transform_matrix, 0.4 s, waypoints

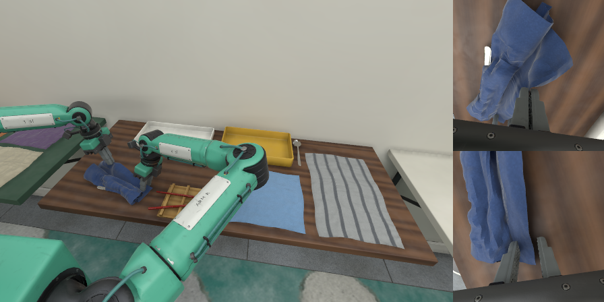R 567 -89 18, -8 26 -96, 96 -24 -15, 26. L 618 61 82, -2 -24 -97, 100 -8 0, 2. Base. Camera -41 -431 698, 78 4 -62, 8 -100 4
right matrix: 0.270 0.959 -0.081 0.567 0.934 -0.240 0.264 -0.089 0.234 -0.147 -0.961 0.018; gripper: 0.026
left matrix: 0.075 0.997 -0.021 0.618 0.967 -0.078 -0.243 0.061 -0.243 -0.002 -0.970 0.082; gripper: 0.002
base: 0.000 0.000 0.000

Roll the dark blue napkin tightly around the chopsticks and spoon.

right matrix: 0.272 0.959 -0.080 0.562 0.934 -0.242 0.264 -0.088 0.234 -0.147 -0.961 0.017; gripper: 0.016
left matrix: 0.068 0.997 -0.024 0.618 0.970 -0.072 -0.233 0.061 -0.234 -0.008 -0.972 0.082; gripper: 0.003
